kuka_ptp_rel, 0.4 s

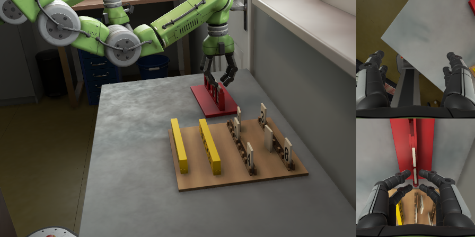R joints 28 29 18 65 122 145 138, 550 -443 906, 1 0 -100, 73 -69 0, 16, tips 19 -17 146, 18 15 146, -18 16 147, -18 -15 146. L joints -34 5 79 25 127 139 -109, 484 -78 973, 0 0 -100, 0 -100 0, 126, tips 18 74 147, 18 -74 147, -18 -74 147, -18 74 147. Torso joints 729. Base. Camera -406 -1087 1389, 67 58 -47, 62 -78 -8

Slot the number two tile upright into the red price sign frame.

R: PTP_REL {A1 7.95, A2 -0.28, A3 4.15, A4 -2.23, A5 -3.27, A6 3.82, A7 -12.02}
R: GRIP(26.2)
R: SET_index({index_x 0.0, index_y 0.9, index_z 0.0})
R: SET_ring({ring_x 0.0, ring_y -1.0, ring_z 0.0})
L: PTP_REL {A1 -0.01, A2 0.12, A3 -0.10, A4 -0.04, A5 0.01, A6 -0.02, A7 0.02}
